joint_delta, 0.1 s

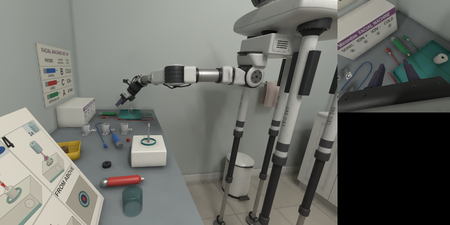R joints -3 89 100 77 127 54 -62, 865 -423 112, 61 -33 -72, -47 -88 1, 50. Torso joints 667. Base. Camera 791 715 367, -22 -94 -26, -98 21 5

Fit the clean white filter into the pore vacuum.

R552498499465477477541500 T502 B500500500
